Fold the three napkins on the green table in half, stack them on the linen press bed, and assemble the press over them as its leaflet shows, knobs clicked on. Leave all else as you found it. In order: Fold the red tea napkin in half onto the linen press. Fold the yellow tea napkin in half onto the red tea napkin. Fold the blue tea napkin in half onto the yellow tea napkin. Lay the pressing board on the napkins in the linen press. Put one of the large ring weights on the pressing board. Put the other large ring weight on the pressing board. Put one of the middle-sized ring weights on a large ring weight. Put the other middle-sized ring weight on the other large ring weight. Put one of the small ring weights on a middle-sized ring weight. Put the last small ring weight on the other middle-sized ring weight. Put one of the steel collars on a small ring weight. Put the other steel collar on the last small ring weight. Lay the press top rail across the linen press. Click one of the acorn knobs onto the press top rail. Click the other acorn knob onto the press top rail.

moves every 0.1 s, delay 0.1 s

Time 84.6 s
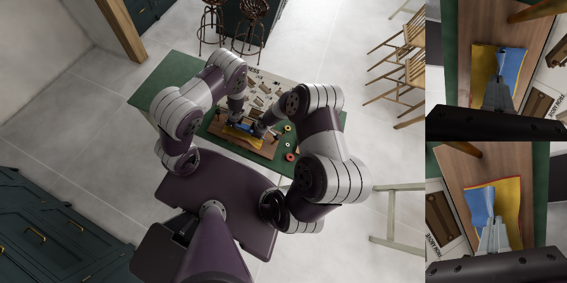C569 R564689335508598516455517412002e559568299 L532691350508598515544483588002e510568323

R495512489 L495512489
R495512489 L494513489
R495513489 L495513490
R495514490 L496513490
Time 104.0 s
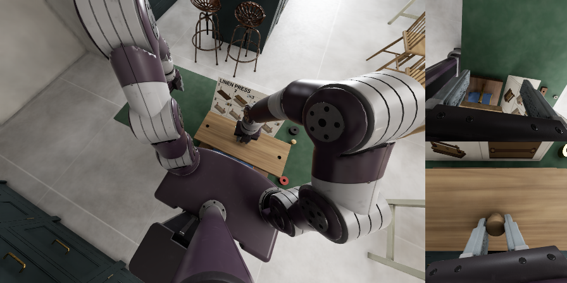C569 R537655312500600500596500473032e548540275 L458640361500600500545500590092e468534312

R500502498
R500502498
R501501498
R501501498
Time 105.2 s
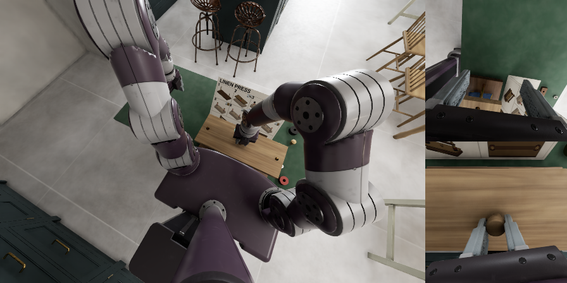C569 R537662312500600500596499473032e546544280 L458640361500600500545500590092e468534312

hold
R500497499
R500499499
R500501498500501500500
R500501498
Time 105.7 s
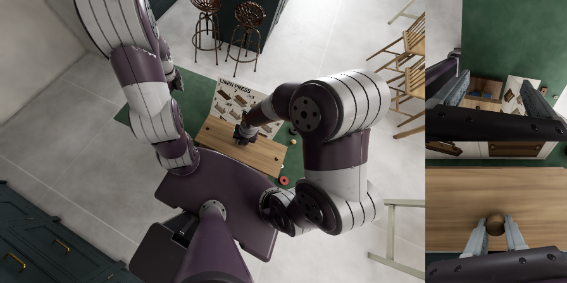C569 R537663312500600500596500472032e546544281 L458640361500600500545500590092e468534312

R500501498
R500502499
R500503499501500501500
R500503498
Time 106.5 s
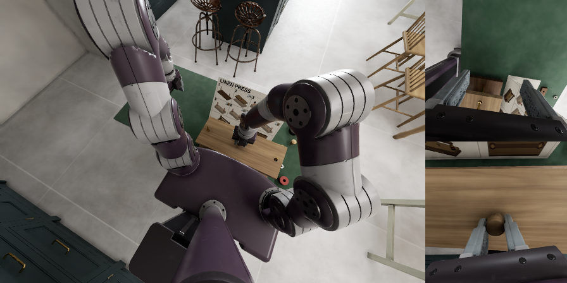C569 R537666312501600500596499471032e545546283 L458640361500600500545500590092e468534311

hold
hold
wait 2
R502495497500499501500
R502495496500498501500
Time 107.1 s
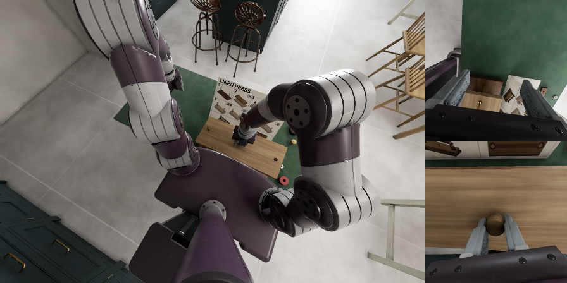C569 R536666312500600500596500471032e545546283 L458640361500600500545500590092e468534311

hold
R501496498500500500500
hold
hold
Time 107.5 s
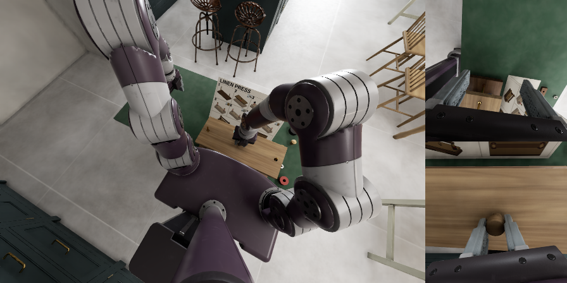C569 R537666312499600500596501472032e546546283 L458640361500600500545500590092e468534311

hold
hold
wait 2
R500496499
hold
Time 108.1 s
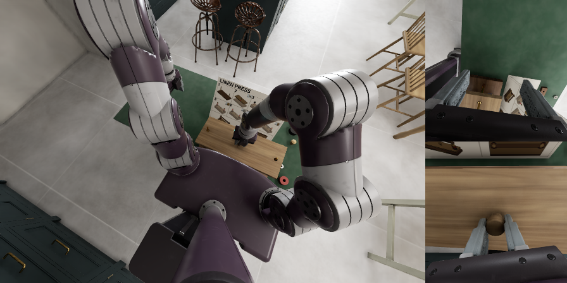C569 R536666312499600500596501472032e546546283 L458640361500600500545500590092e468534312

R500496499500499500500
hold
hold
R500495498501500500500
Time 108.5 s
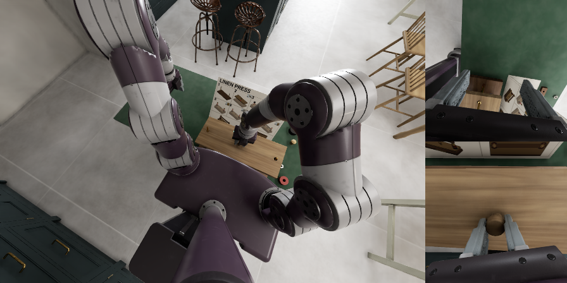C569 R536666313499600500596501473032e545546283 L458640361500600500545500590092e468534312

hold
R501496498501500501500
hold
R501496498501500501500
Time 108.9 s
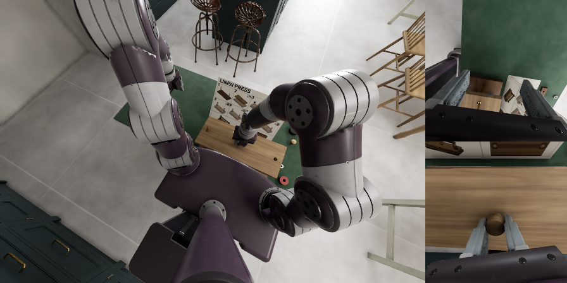C569 R536666313498600501596502473032e546546283 L458640361500600500545500590092e468534312

hold
R500496498501500501500
hold
R501495499501500502500
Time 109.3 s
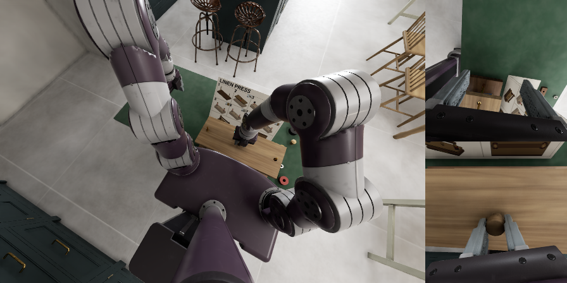C569 R536666312497600502596503473032e546546283 L458640361500600500545500590092e468534312

hold
hold
R501497497500500500500
hold
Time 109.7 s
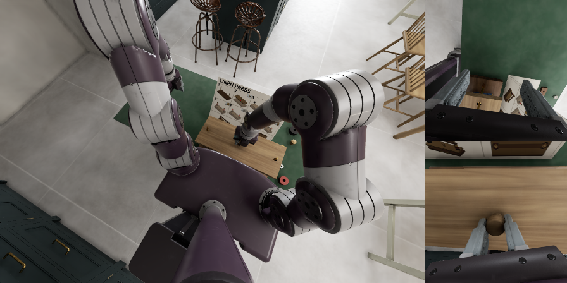C569 R536666313496600502596505473032e547546282 L458640361500600500545500590092e468534312

R501496498
hold
R501496499501500501500
hold
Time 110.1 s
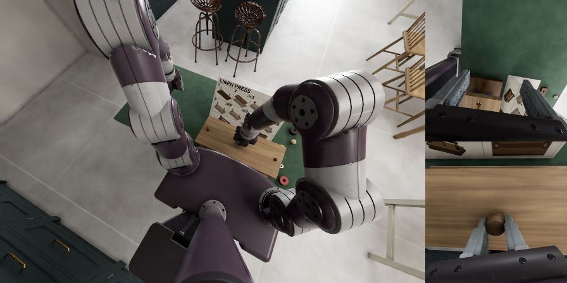C569 R536666312495600502596505473032e547546282 L458640361500600500545500590092e468534312

hold
hold
R500497498
R500499498
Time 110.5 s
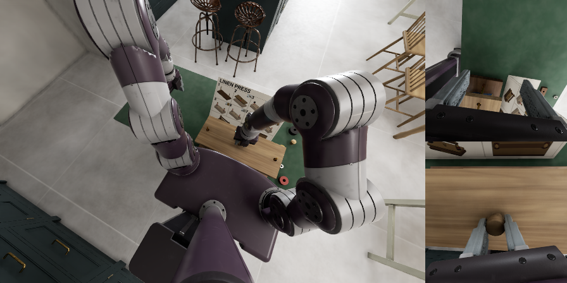C569 R537666313494600503596506473032e547546282 L458640361500600500545500590092e468534312

R500501498
R500502498
R501502499
R501501498
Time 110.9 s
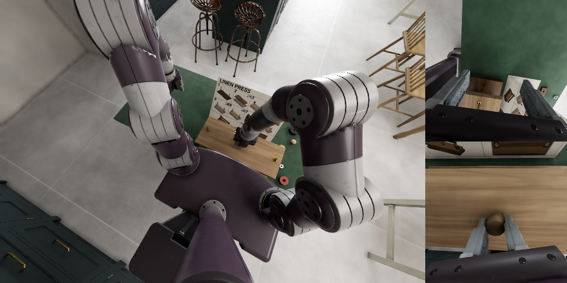C569 R536668312494600503596506473032e547547283 L458640361500600500545500590092e468534312

R501501498
R500502498
R500502499
R500502498
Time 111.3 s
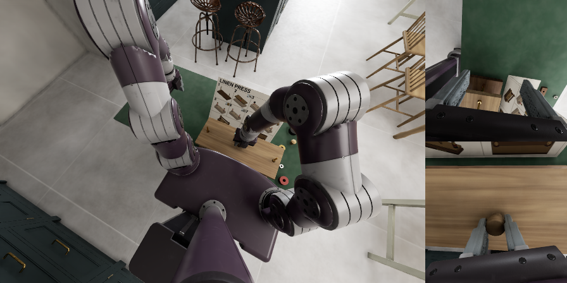C569 R536671312494600503596506473032e546549285 L458640361500600500545500590092e468534312

R501501498
R501501498
R501502498
R500502498
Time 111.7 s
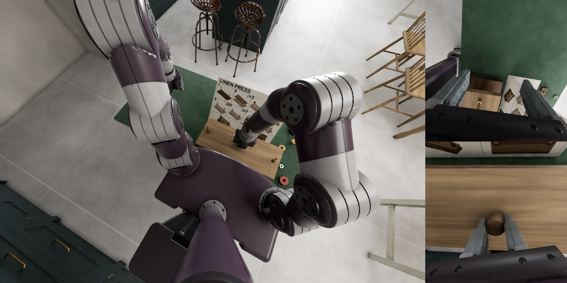C569 R537673312494600503596506473032e546550287 L458640361500600500545500590092e468534312

R501502498
R501502498
R501502498
R500502498
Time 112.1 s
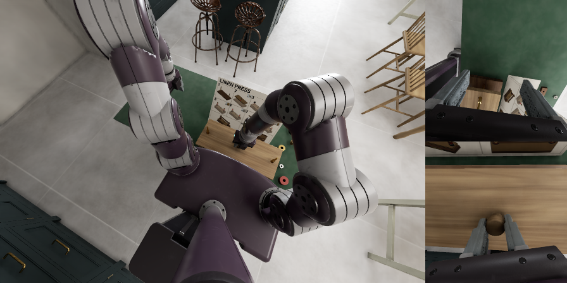C569 R537676312494600503596506473032e546552288 L458640361500600500545500590092e468534312

R500501498
R500501498
R501502498
R501502498
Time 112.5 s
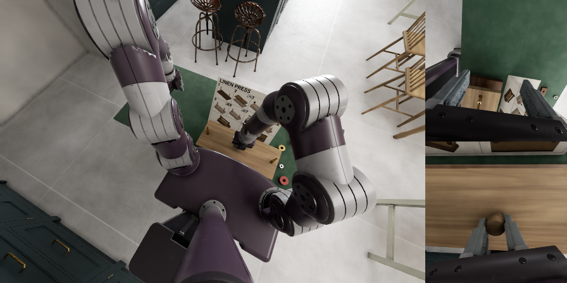C569 R536678312494600503596506473032e545554289 L458640361500600500545500590092e468534312

R501502498
R500502498
R501502498
R501502498e500506499 Le500499500
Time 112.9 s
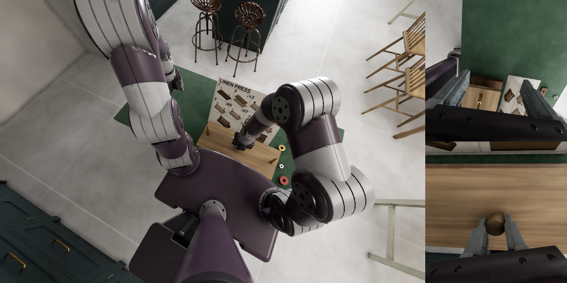C569 R537680312494600503596506473032e545557290 L458640361500600500545500590092e468534312

R501502498e500506500
R500501498e500506499
R500501498e500506499 Le500502498
R500502498e500506499 Le500500499
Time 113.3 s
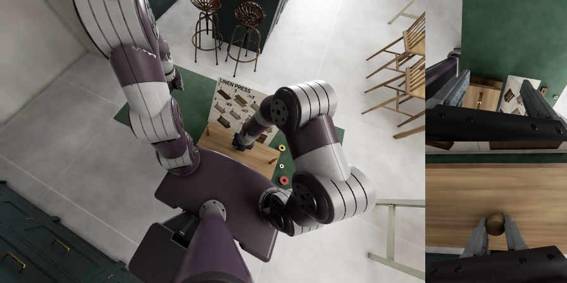C569 R537682312495600503596506473032e545558291 L458639361500600500545500590092e468533311

R500502498e500506500 Le500498501
R501502498e500506500 Le500498501
R501501498e500506500 Le500498501
R501501498e500505501
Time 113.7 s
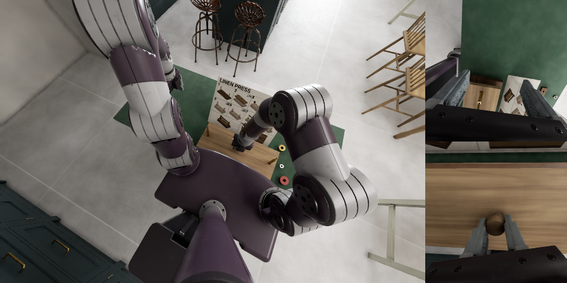C569 R537685312494600503596506473032e545561290 L458639361500600500545500590092e468533311

R501500498e500505500 Le500499501
R501499498
hold
hold
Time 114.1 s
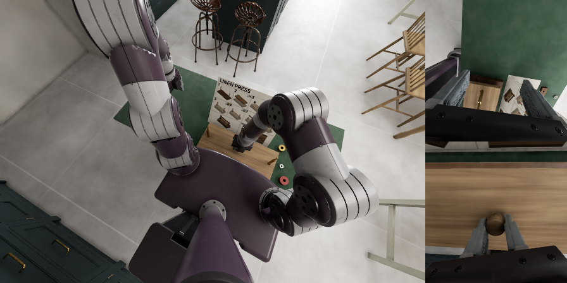C569 R537687312495600503596506473032e545563291 L458640361500600500545500590092e468533312

R500496498
R500497498
R500499498
R500501498
R500501498e501507497 Le500499500
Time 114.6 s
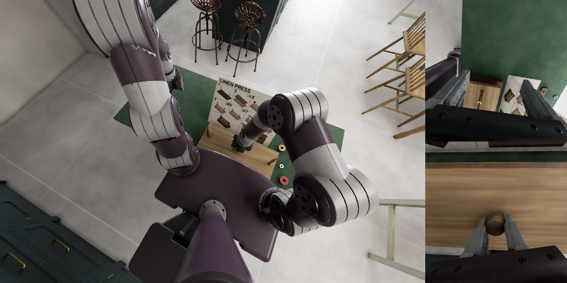C569 R537687312495600503596506473032e545564291 L458640361500600500545500590092e468533312

R501501498e501505497
R501501498e501506497 Le500500500
R500500498e501506498 Le500499500
R500500498e500505498 Le500498501
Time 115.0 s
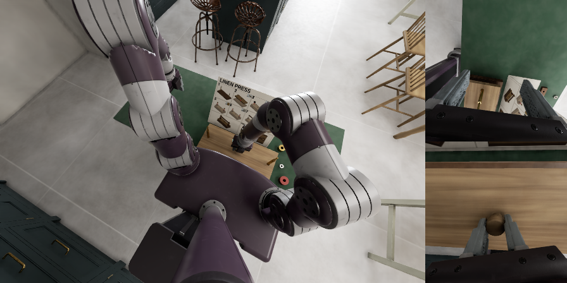C569 R537689312494600503596506473032e545566290 L458639361500600500545500590092e468533312

R500500498e501505499
R501501498e501506498 Le500500500
R501501498e501506498 Le500500500
R500500498e501506497 Le500499501
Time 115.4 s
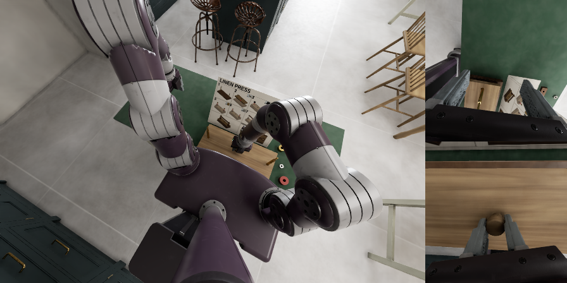C569 R537691312495600503596506473032e545568289 L458640361500600500545500590092e468533312

R500500498e501504499
R500500498e501505498 Le500499500
R501501498e501506497 Le500499500
R501501497e500506498
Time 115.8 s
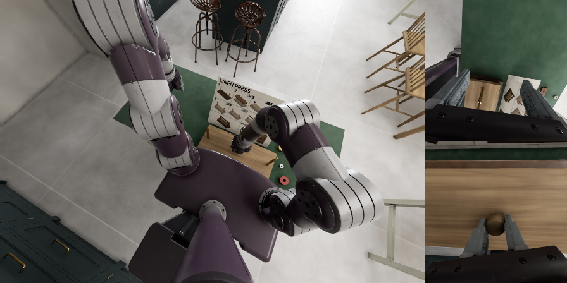C569 R536693312494600503596506473032e545570288 L458640361500600500545500590092e468533312

R501502497e500506500 Le500500500
R500502497
R500495498
R500494497
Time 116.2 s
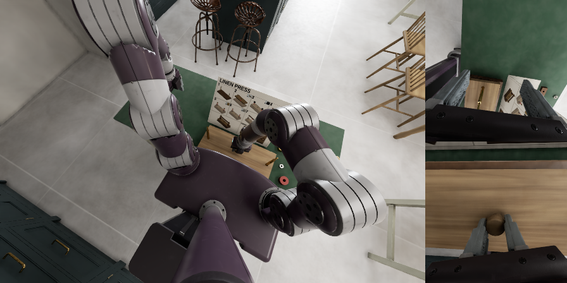C569 R536695313494600503596507472032e546572288 L458640361500600500545500590092e468533312

R500496497
hold
hold
hold
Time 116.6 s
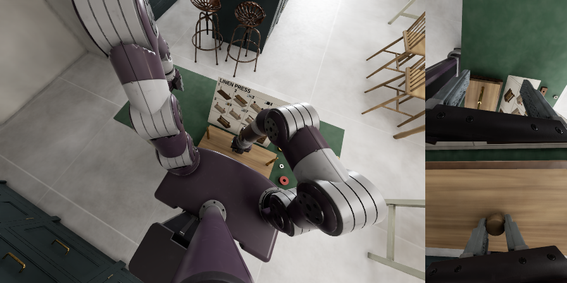C569 R537694313495600503596506473032e546571288 L458640361500600500545500590092e468533312

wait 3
R500497497
R500498497
R500499497
R500500497
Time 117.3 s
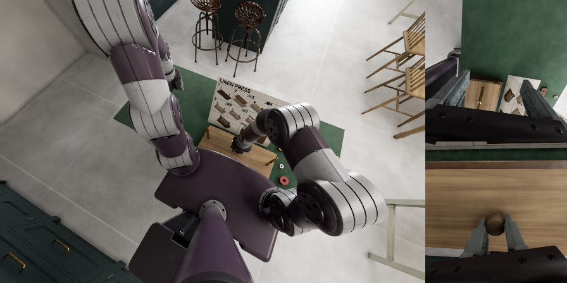C569 R537694313494600503596506473032e546571288 L458640361500600500545500590092e468533312

hold
hold
hold
R500500498499500500525
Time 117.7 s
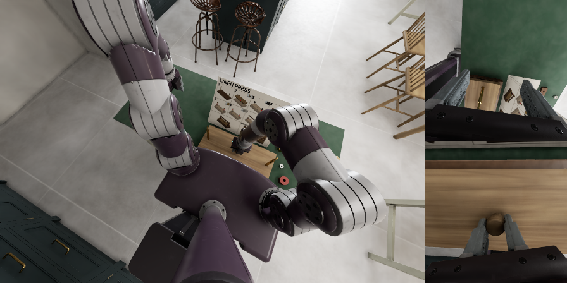C569 R537695312494600503596506473032e546572288 L458640361500600500545500590092e468533312

hold
hold
hold
hold
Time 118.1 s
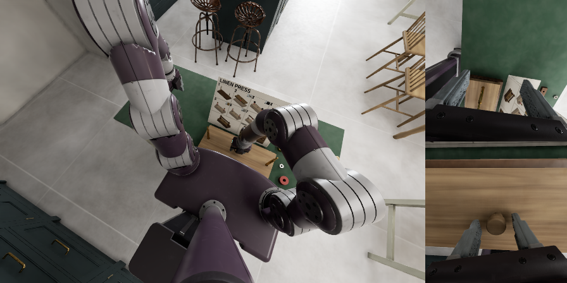C569 R537695313494600503596506473057e546572288 L458640361500600500545500590092e468533313

hold
R501488499
R501475499501500500505
R501461499
R502453499500501500500
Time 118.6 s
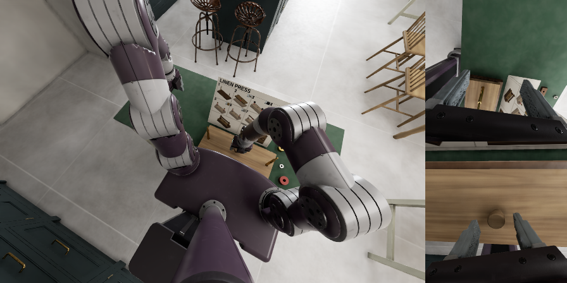C569 R537688312494600503596506473062e546568286 L458640361500600500545500590092e468533312

R504453498499507499500
R507456498498514498503
R509459498498518498500
R511460497498519498500e506472483 Le500501500
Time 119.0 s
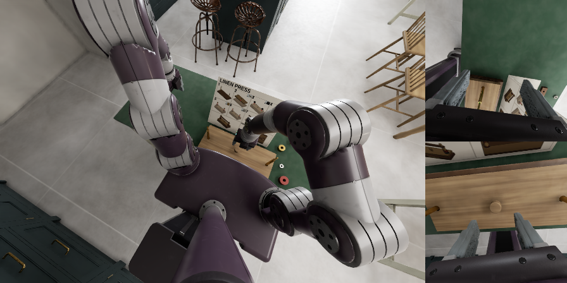C569 R539670312496600503592505460065e549554277 L458640361500600500545500590092e468533313

R512462497498520497500e506472487 Le500501499
R513466497497520497500e506476489 Le500501499
R514475498497519499500e506485491
R514485498497519500503e507493495
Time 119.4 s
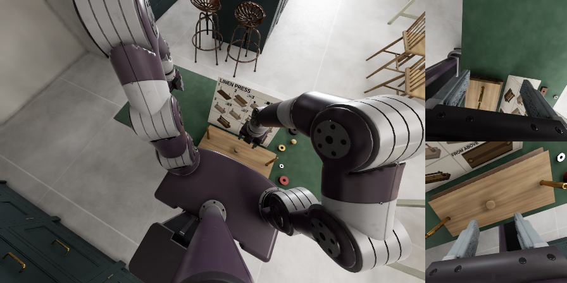C569 R543655311499600501577501436065e552543270 L458640361500600500545500590092e468533313

R514493498496520500500e506498499
R514496498496519500500e506499502
R514498498497519501500e506499504 Le500500500
R514500498497519501500
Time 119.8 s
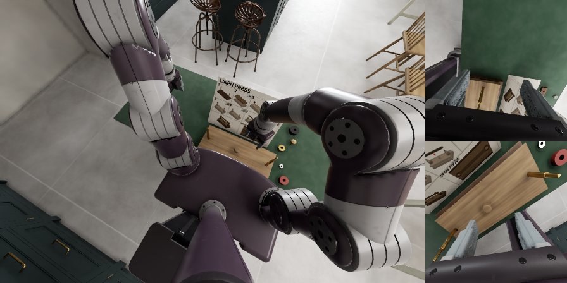C569 R549652311498600496557498418068e555542269 L458640361500600500545500590092e468534313

R515501498497519501500
R515501498497519501500
R515501498497519501500
R515501498497519501500
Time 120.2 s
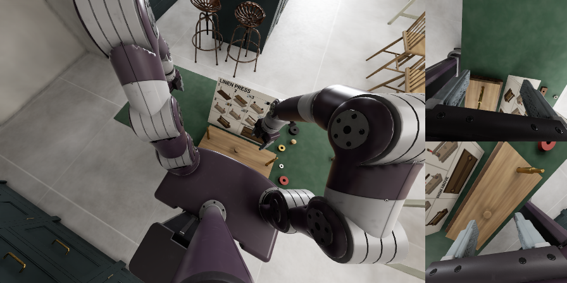C569 R555653310494600493532495405068e558542271 L458640361500600500545500590092e468534312

R515501498497519501500
R515502498497519501503
R514502498497519501500
R514501497497519501500
